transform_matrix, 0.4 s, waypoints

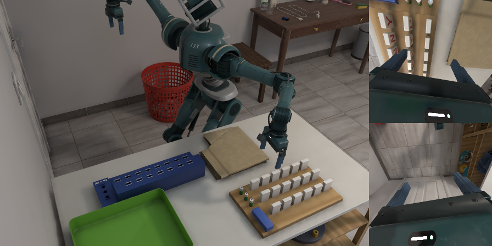R 381 -294 417, 0 0 -100, 0 100 0, 110. L 204 712 174, 3 -3 -100, -26 -97 2, 110. Base. Camera 1084 1367 1141, -45 -65 -61, -82 57 0
right matrix: -1.000 0.001 0.001 0.381 0.001 1.000 0.000 -0.294 -0.001 0.000 -1.000 0.417; gripper: 0.110
left matrix: 0.966 -0.257 0.031 0.204 -0.256 -0.966 -0.033 0.712 0.039 0.024 -0.999 0.174; gripper: 0.110
base: 0.000 0.000 0.000

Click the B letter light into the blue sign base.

left matrix: 0.990 -0.143 0.001 0.167 -0.143 -0.990 -0.001 0.727 0.001 0.000 -1.000 0.179
